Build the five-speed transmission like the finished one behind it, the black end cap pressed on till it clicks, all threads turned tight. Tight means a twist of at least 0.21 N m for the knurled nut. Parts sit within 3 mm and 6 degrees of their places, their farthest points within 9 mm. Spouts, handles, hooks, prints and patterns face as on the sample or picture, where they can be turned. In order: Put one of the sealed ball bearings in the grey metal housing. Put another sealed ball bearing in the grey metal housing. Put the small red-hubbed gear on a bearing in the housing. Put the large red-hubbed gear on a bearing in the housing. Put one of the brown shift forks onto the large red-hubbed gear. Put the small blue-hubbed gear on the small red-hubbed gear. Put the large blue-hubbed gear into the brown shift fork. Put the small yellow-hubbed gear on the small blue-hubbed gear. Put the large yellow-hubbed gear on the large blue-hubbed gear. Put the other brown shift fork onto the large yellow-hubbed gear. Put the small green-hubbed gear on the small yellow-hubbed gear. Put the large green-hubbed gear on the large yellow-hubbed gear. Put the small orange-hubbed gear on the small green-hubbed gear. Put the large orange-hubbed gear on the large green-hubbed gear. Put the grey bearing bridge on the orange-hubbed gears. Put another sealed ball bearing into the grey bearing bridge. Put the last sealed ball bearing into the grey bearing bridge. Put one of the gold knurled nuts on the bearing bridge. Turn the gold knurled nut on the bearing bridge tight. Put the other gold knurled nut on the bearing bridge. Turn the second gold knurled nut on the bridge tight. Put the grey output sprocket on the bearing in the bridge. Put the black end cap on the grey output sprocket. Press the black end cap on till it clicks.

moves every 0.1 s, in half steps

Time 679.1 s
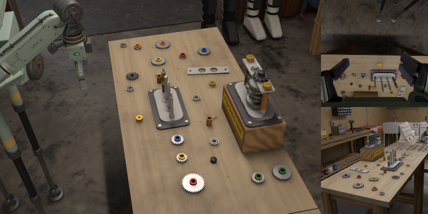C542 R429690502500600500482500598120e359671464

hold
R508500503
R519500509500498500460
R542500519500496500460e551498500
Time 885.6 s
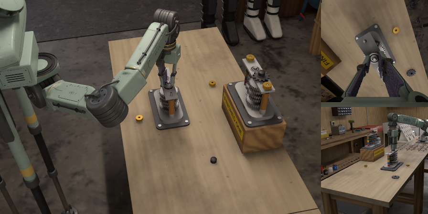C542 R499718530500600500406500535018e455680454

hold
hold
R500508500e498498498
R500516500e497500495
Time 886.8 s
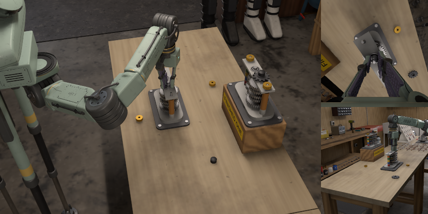C542 R499722530501600500406501535019e455682453

R502516500
R500500500500500502508
R500488500500500502500
R500476498
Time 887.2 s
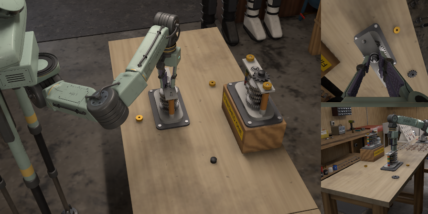C542 R499720530500600500406500535026e455682454

R498462500500498500500e495476505
R496458499500494500500
R487466496500484500500
R477480492500476500500
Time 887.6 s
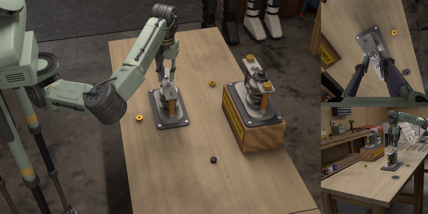C542 R497713529500600500404500527027e454678454

R468490487500470500500e484500483
R460494485500466500518e475494478
R456502485500464500500e476500476
R458508485500464500500e474498475
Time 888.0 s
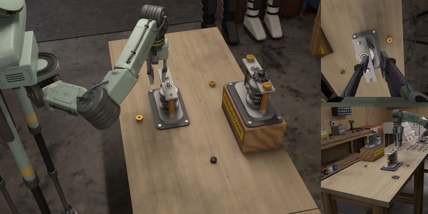C542 R489712526500600500400500502034e450678450

R462516486500464500500e469492477
R461522488500462502500e475504478
R463528488500462502500e485520479
R469532489500464500500e483518479
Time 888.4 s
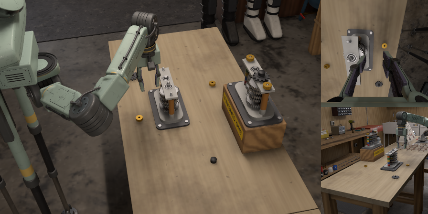C542 R481717523500600500403500475045e445679445

R471534489500464500500e477506480
R471536489500464502500e479510480
R475536492500464502500
R477540492500462500500
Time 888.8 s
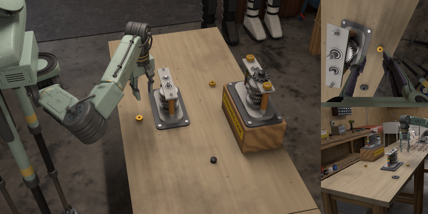C542 R476725521500600500413500450045e441683441

R481540493500464500500e488520486
R481542493500464500500e480502487
R483542493500464500500e484508487
R487544496500464500500e496528489
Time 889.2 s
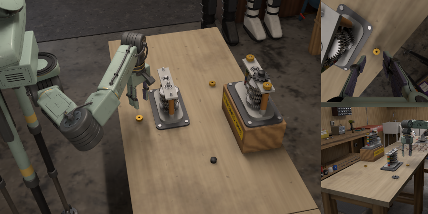C542 R472734520500600500429500429045e438686438

R490546496500464500500e501538492
R492544497500464500500e501538492
R494540499500466500500
R494536499500470500500
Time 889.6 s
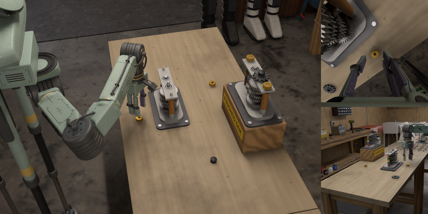C542 R470743520500600500450500414045e439694436

R496528499500478500500
R500516498500488500500
R500506500500494500500
hold
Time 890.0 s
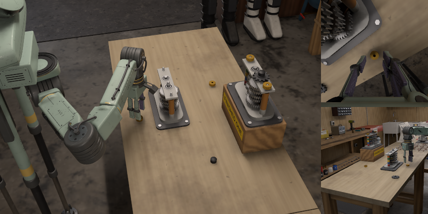C542 R470746519500600500457500410045e439698435

hold
R500508500
R500516502
R500528502
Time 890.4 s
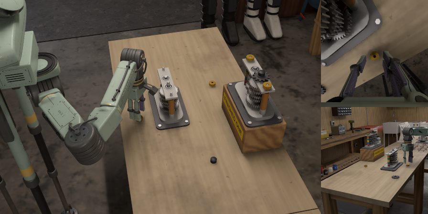C542 R470748520500600500457500410045e439699435

R500534500
R500530500
R500522500e498502500
Re498496500
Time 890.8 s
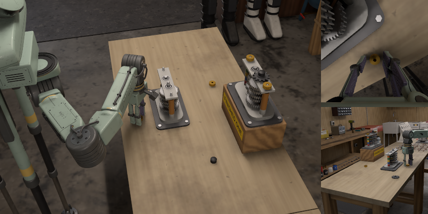C542 R470754520500600500457500410045e439701435

hold
hold
R500500500500500500471
hold
hold
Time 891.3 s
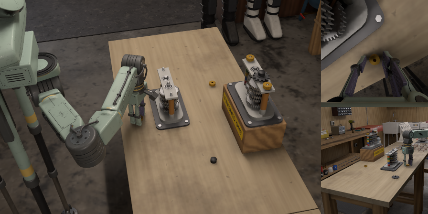C542 R470754520500600500457500410040e439701435

hold
hold
hold
hold
